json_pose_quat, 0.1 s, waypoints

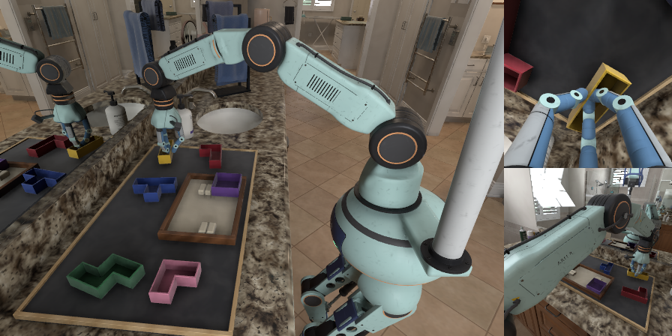R 615 -192 959, 0 0 -100, 98 20 0, 0, tips 0 -8 146, 5 4 146, -5 4 146. Base. Camera 281 641 1421, 5 -85 -53, -100 -8 2
{"arm": {"position": [0.615, -0.192, 0.959], "rotation": [0.001, 0.631, 0.775, 0.001], "gripper": 0.000, "thumb": [0.000, -0.008, 0.146], "index": [0.005, 0.004, 0.146], "middle": [-0.005, 0.004, 0.146]}, "base": [0.000, 0.000, 0.000]}

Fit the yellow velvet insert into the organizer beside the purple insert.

{"arm": {"position": [0.585, -0.155, 0.996], "rotation": [0.003, 0.744, 0.668, 0.001], "gripper": 0.041, "thumb": [0.000, 0.021, 0.125], "index": [-0.027, -0.016, 0.112], "middle": [0.029, -0.016, 0.112]}}
